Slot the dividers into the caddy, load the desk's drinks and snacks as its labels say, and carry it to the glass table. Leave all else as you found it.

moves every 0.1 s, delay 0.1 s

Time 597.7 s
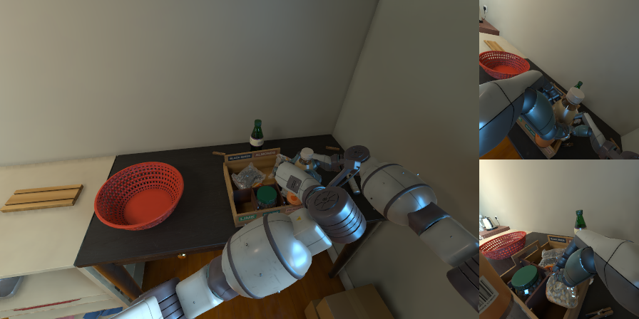C542 R549664403433571477452482586000t519546653i530561655m506569653e621613284 L547620366542555572587499451050t520484653i529412655m506413654e457652284 E508542

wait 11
Lt504482498
hold
hold
hold
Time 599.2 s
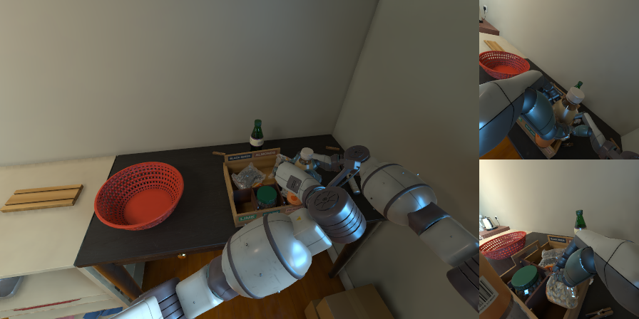C542 R549664403433571477452482586000t519546653i530561655m506569653e621613284 L547620366542555572587499451050t521484653i529412655m506413654e457652284 E508542

hold
hold
hold
hold
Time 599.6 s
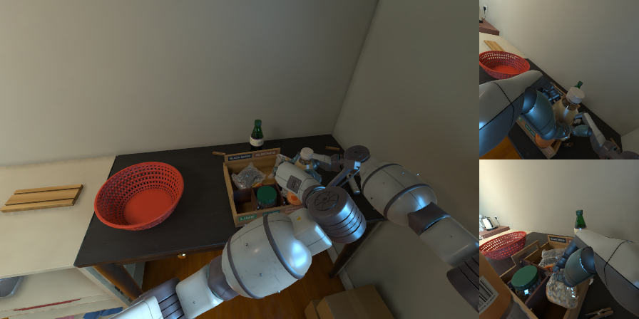C542 R549664403433571477452482586000t519546653i530561655m506569653e621613284 L547620366542555572587499451050t521484653i529412655m506413654e457652284 E508542

hold
hold
hold
hold
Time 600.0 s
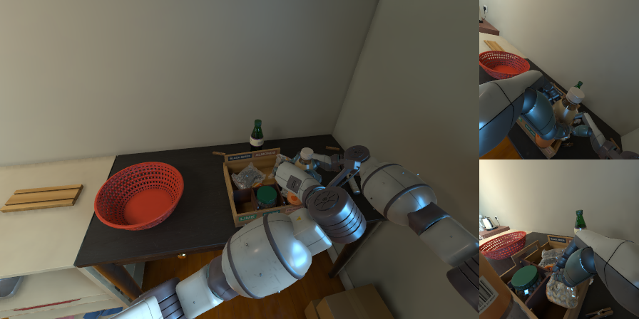C542 R549664403433571477452482586000t519546653i530561655m506569653e621613284 L547620366542555572587499451050t521484653i529412655m506413654e457652284 E508542

hold
hold
hold
hold
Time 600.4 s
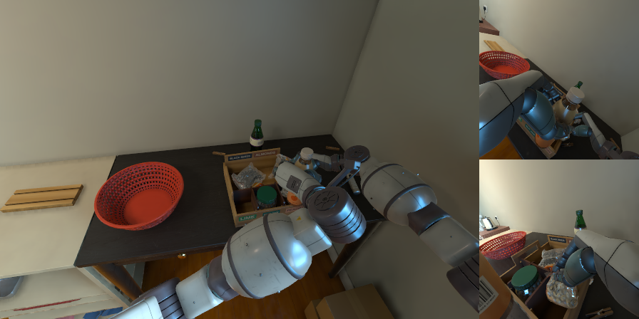C542 R549664403433571477452482586000t519546653i530561655m506569653e621613284 L547620366542555572587499451050t521484653i529412655m506413654e457652284 E508542

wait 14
Lt502482498
hold
hold
hold
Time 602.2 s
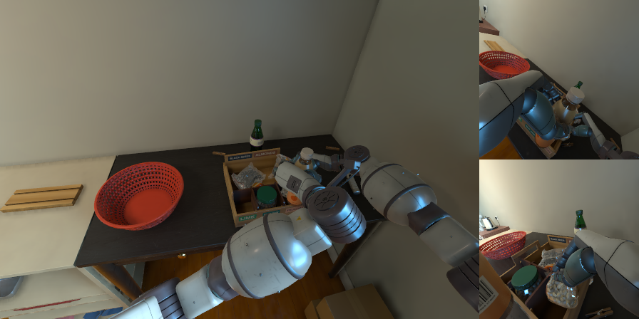C542 R549664403433571477452482586000t519546653i530561655m506569653e621613284 L547620366542555572587499451050t520484653i529412655m506413654e457652284 E508542

hold
hold
hold
hold
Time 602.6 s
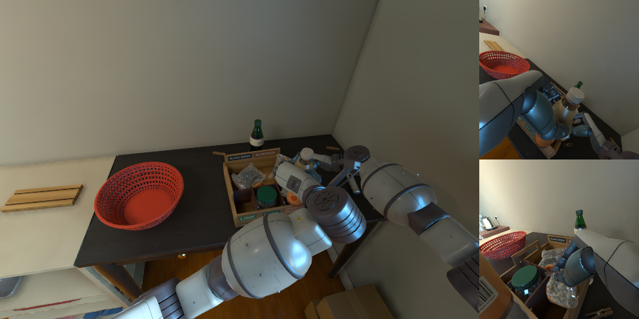C542 R549664403433571477452482586000t519546653i530561654m506569653e621613284 L547620366542555572587499451050t520484653i529412655m506413654e457652284 E508542

hold
hold
R500501502500498500500 L504505512504500501500e496497506
R500501504500496500500 L508511523507500501500e494495509
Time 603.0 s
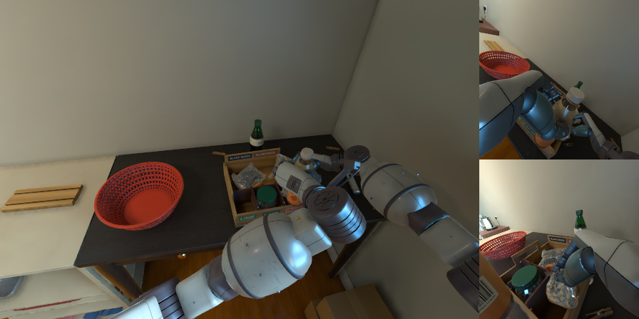C542 R549664403433571477452482586000t518547653i530561654m506569653e621613285 L548620367542555572587499451050t520484653i529412655m506413654e457651285 E508542

R500501506500494500500 L509516528508500502500e494495509
R500502506500494500500 L508516525508500501500e496497506
R500501506500494500500 L506517515507500501500e495500501
R500501504500494500500 L503517506505500500500e494502497
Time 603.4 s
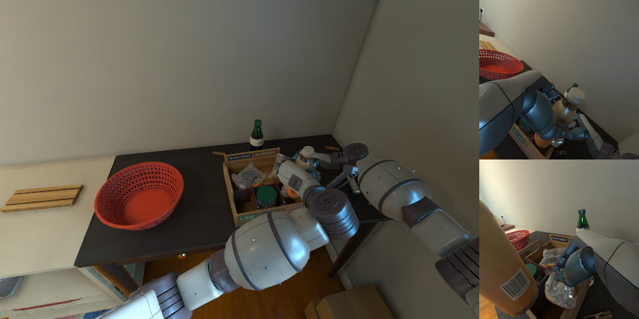C542 R550664405435570472446483582000t519546653i530561654m506569653e615612291 L551626377540548578587507451050t520484653i529413655m505413654e455650287 E508542

R500500503 L500516501504500500500e493503495
L500516500503500501500e493503495
L500511500502501501500
hold
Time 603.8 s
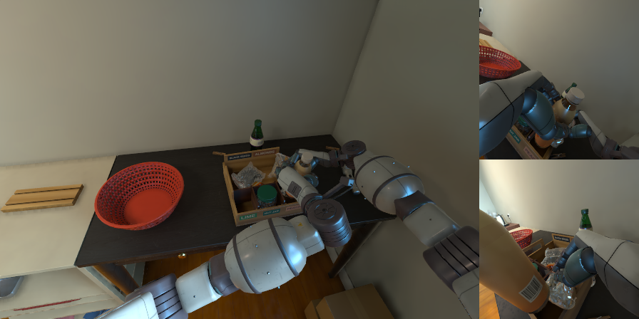C542 R550665406436570469442483580000t519546653i530561654m506569653e613611293 L552634379540544580587511452050t520484653i529413655m505413654e453651286 E508542

hold
hold
hold
hold
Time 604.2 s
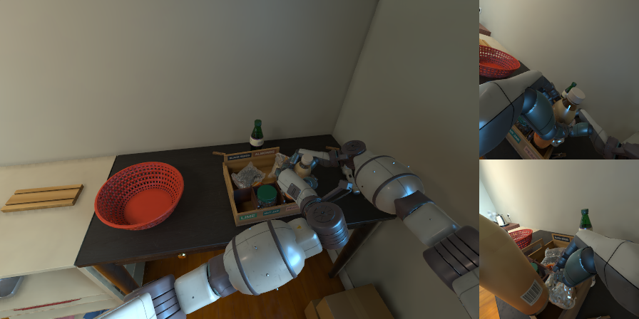C542 R550665406436570469442483580000t519546653i530561654m506569653e613611293 L552634379540544580586511451050t520484653i529413655m505413654e453651286 E508542

hold
hold
hold
hold
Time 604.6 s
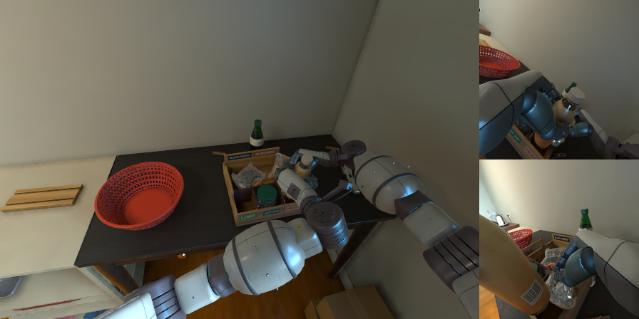C542 R550665406436571469442483580000t519546653i530561654m506569653e613611293 L552634379540544580586511451050t520484653i529413655m505413654e453651286 E508542

hold
hold
hold
hold
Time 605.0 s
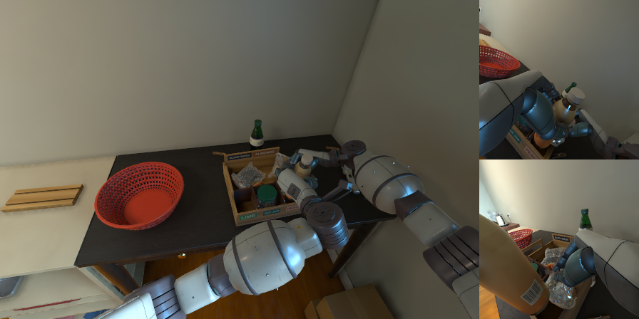C542 R550665406436571469442483580000t519546653i530561654m506569653e613611293 L552634379540544580586511451050t520484653i529413655m505413654e453651286 E508542

hold
hold
hold
hold
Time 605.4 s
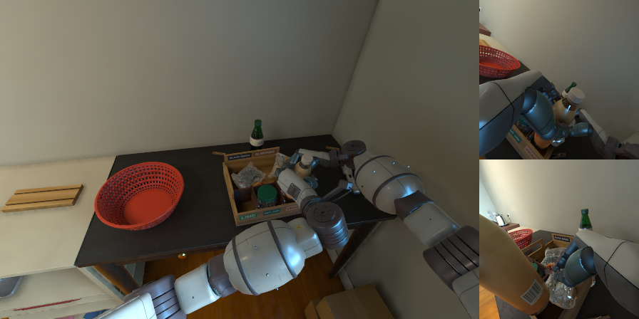C542 R550665406436571469442483580000t519546653i530561655m506569653e613611293 L552634379540544580586511451050t520484653i529413655m505413654e453651286 E508542

hold
hold
hold
hold
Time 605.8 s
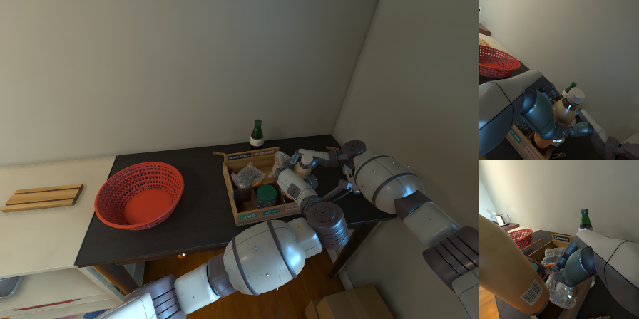C542 R550665406436571469442483580000t519547653i530561655m506569653e613611294 L552634379540544580586511451050t520484653i529413655m505413654e453651286 E508542

hold
hold
hold
hold
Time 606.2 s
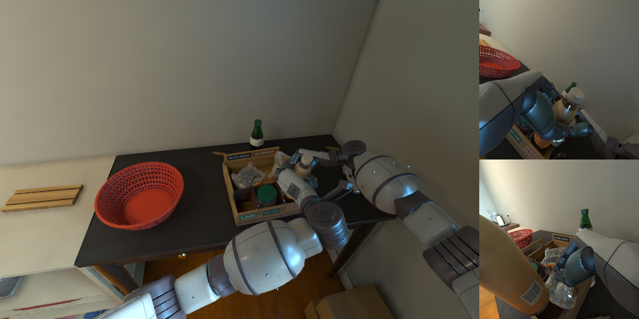C542 R550665406436571469442483580000t519547653i530561655m506569653e613611293 L552634379540544580586511451050t520484653i529413655m505413654e453651286 E508542

hold
hold
hold
Lt504482498m501503500
